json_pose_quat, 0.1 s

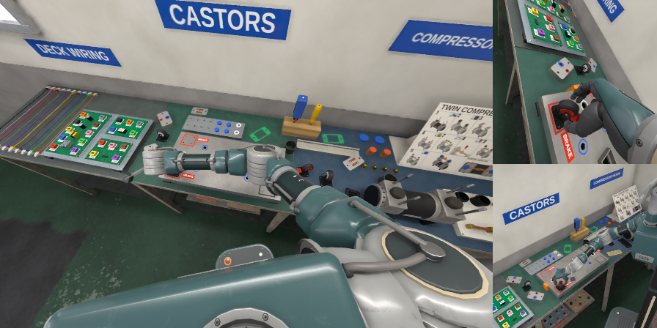R 528 256 99, 6 -4 -100, 92 39 4, 48, tips 15 16 124, 24 78 126, 6 78 125, -10 40 66, -22 39 59. Base. Head -10 60. Camera 139 -12 719, 48 -9 -87, -17 -98 0
{"arm": {"position": [0.528, 0.256, 0.099], "rotation": [0.036, 0.551, 0.834, -0.002], "gripper": 0.048, "thumb": [0.015, 0.016, 0.124], "index": [0.024, 0.078, 0.126], "middle": [0.006, 0.078, 0.125], "ring": [-0.010, 0.040, 0.066], "little": [-0.022, 0.039, 0.059]}, "base": [0.000, 0.000, 0.000], "head": [-0.175, 1.046]}

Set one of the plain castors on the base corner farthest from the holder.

{"arm": {"position": [0.527, 0.248, 0.131], "rotation": [0.036, 0.547, 0.837, -0.002], "thumb": [0.015, 0.015, 0.124], "ring": [-0.010, 0.040, 0.065], "little": [-0.021, 0.039, 0.059]}, "head": [-0.173, 1.045]}
